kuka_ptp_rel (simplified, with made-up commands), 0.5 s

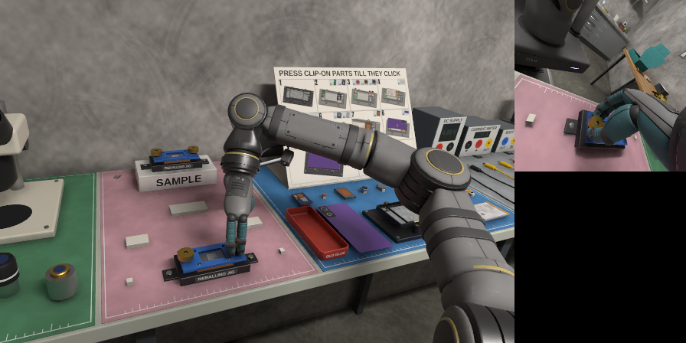R joints 61 74 98 87 -36 100 -89, 426 -4 42, 0 0 -100, -54 84 0, 19, tips 12 23 105, 20 53 105, 6 55 105. Torso joints 337. Base. Camera 107 358 407, 57 -70 -43, -75 -65 7

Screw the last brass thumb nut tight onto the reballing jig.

PTP_REL {A1 23.52, A2 -13.51, A3 2.28, A4 24.12, A5 1.11, A6 -37.16, A7 40.35}
GRIP(3.6)
SET_thumb({thumb_x 0.5, thumb_y 1.2, thumb_z -0.7})
SET_index({index_x -0.6, index_y -1.4, index_z 0.4})
SET_middle({middle_x -0.8, middle_y -1.2, middle_z 0.3})
